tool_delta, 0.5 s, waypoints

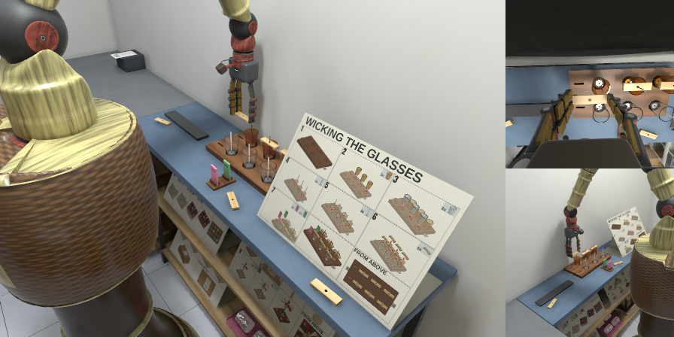R -27 534 1104, 0 100 0, 62 0 -78, 71. Camera 666, 0 57 82, 100 -1 0

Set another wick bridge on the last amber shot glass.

R512531514500500502494
